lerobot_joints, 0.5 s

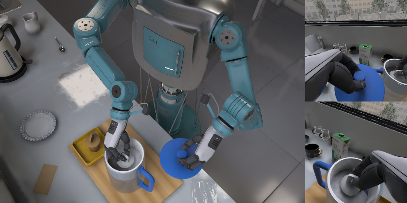R joints 95 -7 -94 66 -128 60 -81, 585 164 998, 4 42 -91, 99 -10 0, 3, tips 15 37 124, 21 54 126, 4 56 125. L joints 34 38 13 121 51 -99 54, 501 332 1082, 23 -54 -81, -91 -42 3, 23, tips 15 -26 124, 20 -65 125, 4 -63 125. Torso joints 305. Camera 862 456 1860, -48 -33 -81, -59 81 3
{"right_j1.pos": 94.8, "right_j2.pos": -6.6, "right_j3.pos": -93.5, "right_j4.pos": 66.2, "right_j5.pos": -128.2, "right_j6.pos": 60.3, "right_j7.pos": -81.5, "right_grip.pos": 3, "right_thumb_x.pos": 15.0, "right_thumb_y.pos": 37.1, "right_thumb_z.pos": 124.4, "right_index_x.pos": 20.7, "right_index_y.pos": 54.4, "right_index_z.pos": 125.7, "right_middle_x.pos": 4.0, "right_middle_y.pos": 55.8, "right_middle_z.pos": 125.2, "left_j1.pos": 33.8, "left_j2.pos": 38.2, "left_j3.pos": 13.4, "left_j4.pos": 121.2, "left_j5.pos": 51.5, "left_j6.pos": -99.2, "left_j7.pos": 53.6, "left_grip.pos": 24, "left_thumb_x.pos": 15.1, "left_thumb_y.pos": -25.6, "left_thumb_z.pos": 124.3, "left_index_x.pos": 20.0, "left_index_y.pos": -65.2, "left_index_z.pos": 125.4, "left_middle_x.pos": 4.4, "left_middle_y.pos": -62.6, "left_middle_z.pos": 124.8, "t1.pos": 304.8}

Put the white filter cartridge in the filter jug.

{"right_j1.pos": 94.1, "right_j2.pos": -6.7, "right_j3.pos": -94.1, "right_j4.pos": 65.9, "right_j5.pos": -128.9, "right_j6.pos": 59.6, "right_j7.pos": -81.0, "right_grip.pos": 10, "right_thumb_x.pos": 15.1, "right_thumb_y.pos": 34.0, "right_thumb_z.pos": 124.7, "right_index_x.pos": 20.1, "right_index_y.pos": 57.3, "right_index_z.pos": 126.0, "right_middle_x.pos": 3.9, "right_middle_y.pos": 60.0, "right_middle_z.pos": 125.6, "left_j1.pos": 33.9, "left_j2.pos": 38.2, "left_j3.pos": 13.4, "left_j4.pos": 121.2, "left_j5.pos": 51.5, "left_j6.pos": -99.2, "left_j7.pos": 53.6, "left_grip.pos": 9, "left_thumb_x.pos": 17.5, "left_thumb_y.pos": -44.6, "left_thumb_z.pos": 118.5, "left_index_x.pos": 19.7, "left_index_y.pos": -52.0, "left_index_z.pos": 121.5, "left_middle_x.pos": 4.4, "left_middle_y.pos": -58.3, "left_middle_z.pos": 123.8, "t1.pos": 304.9}
